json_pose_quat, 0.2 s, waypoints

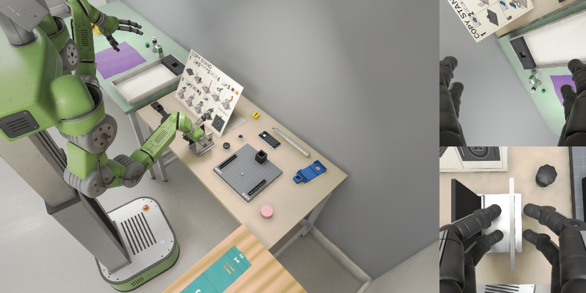R 519 -12 92, 49 8 -87, 17 -99 0, 26, tips 18 -21 147, 18 21 147, -18 21 147, -18 -21 147. L 386 445 440, 61 10 -79, -76 38 -53, 126, tips 18 74 147, 18 -74 147, -18 -74 147, -18 74 147. Base. Camera 113 -837 1203, 32 53 -79, 86 -52 0
{"right": {"position": [0.519, -0.012, 0.092], "rotation": [0.021, -0.962, -0.083, -0.258], "gripper": 0.026, "thumb": [0.018, -0.021, 0.147], "index": [0.018, 0.021, 0.147], "middle": [-0.018, 0.021, 0.147], "ring": [-0.018, -0.021, 0.147]}, "left": {"position": [0.386, 0.445, 0.440], "rotation": [0.294, -0.540, 0.776, -0.138], "gripper": 0.126, "thumb": [0.018, 0.074, 0.147], "index": [0.018, -0.074, 0.147], "middle": [-0.018, -0.074, 0.147], "ring": [-0.018, 0.074, 0.147]}, "base": [0.000, 0.000, 0.000]}

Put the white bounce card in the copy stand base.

{"right": {"position": [0.519, -0.011, 0.092], "gripper": 0.017, "thumb": [0.018, -0.016, 0.147], "index": [0.018, 0.016, 0.147], "middle": [-0.018, 0.016, 0.147], "ring": [-0.018, -0.016, 0.147]}, "left": {"position": [0.386, 0.445, 0.439]}}
